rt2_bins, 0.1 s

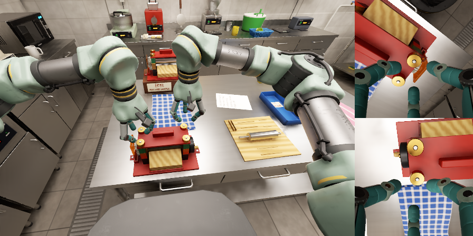R 478 -87 209, 0 0 -100, 56 83 0, 42, tips 0 -29 146, 25 14 147, -25 14 147. L 421 86 207, 0 0 -100, -90 43 0, 41, tips 0 29 147, 25 -14 146, -24 -14 146. Base. Head -7 45. Camera 108 -10 571, 70 -9 -71, -12 -99 0

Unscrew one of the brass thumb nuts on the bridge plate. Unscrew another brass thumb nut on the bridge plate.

0 129 130 116 128 128 149 183 128 129 128 127 127 128 130 127 128 127 128 116 128 128 119 184 128 126 128 127 129 128 129 129 128 128 128 128 128 128
